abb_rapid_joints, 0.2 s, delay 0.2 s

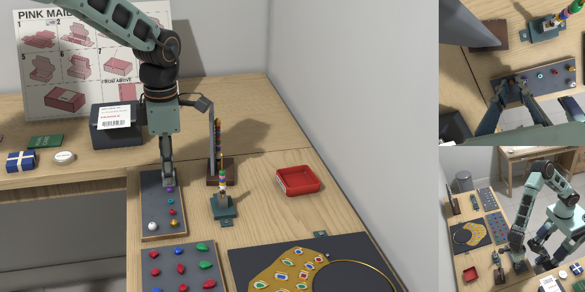R joints 4 38 32 99 -25 51 45, 508 167 33, -1 -1 -100, -11 -99 1, 22. Torso joints 322. Base. Camera 404 -637 594, 22 82 -52, 96 -27 -2
MoveAbsJ [4.3,38.1,32.0,98.9,-25.2,50.8,44.9], vmax, fine, tool0;
g_MoveTo 21.8;
Set_torso [322.4];
Set_base [0.0,0.0,0.0];

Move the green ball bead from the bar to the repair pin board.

MoveAbsJ [5.3,36.8,33.2,98.3,-24.4,52.8,44.2], vmax, fine, tool0;
g_MoveTo 22.1;
Set_base [-0.2,0.3,0.0];
